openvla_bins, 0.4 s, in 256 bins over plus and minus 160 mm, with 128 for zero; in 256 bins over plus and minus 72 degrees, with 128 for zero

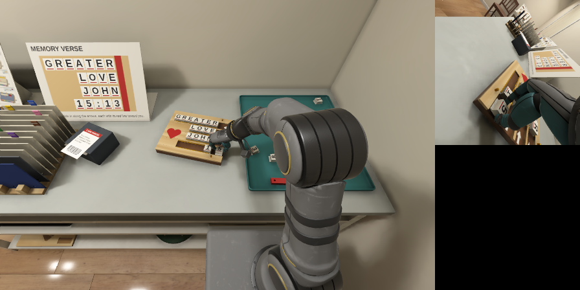R 7 14 734, 4 48 88, -97 -19 14, 12, tips 13 21 104, 13 55 105, 5 38 53. Base. Head 0 53. Camera 634, 0 -61 -79

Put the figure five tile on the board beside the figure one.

116 128 130 132 129 127 0 128 128 128 128 128 128 128 128 128 128 128 128 128 128
